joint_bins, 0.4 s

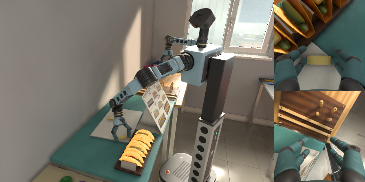R joints 91 52 -81 108 -86 99 8, 454 -199 1147, 0 0 -100, -67 -74 0, 53, tips 19 -35 131, 19 35 131, -19 35 131, -19 -35 131. L joints 51 88 -97 85 -98 69 71, 219 586 871, -41 15 -90, 37 93 -1, 65, tips 19 40 131, 19 -41 131, -19 -42 131, -19 42 131. Torso joints 823. Base. Camera -494 1212 1629, 62 -66 -42, -72 -69 1

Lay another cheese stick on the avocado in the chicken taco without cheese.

128 128 128 128 128 128 128 122 128 128 128 128 128 128 128 128 128 128 128 128 128 126 128 127 123 128 124 129 128 126 128 128 131 128 128 128 128 128 127 128 128 128 128 128
